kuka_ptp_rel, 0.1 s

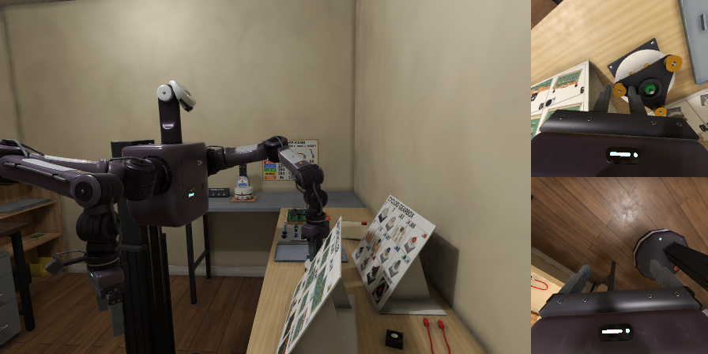R joints 71 137 -78 138 -78 8 -143, 161 -466 145, 0 0 -100, -84 55 0, 110. L joints 101 13 -113 75 -73 15 128, 546 60 102, 0 0 -100, 42 91 0, 31. Torso joints 691. Base. Camera 682 -984 545, -28 95 -15, 96 28 -3

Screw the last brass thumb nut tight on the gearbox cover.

L: GRIP(0.0)
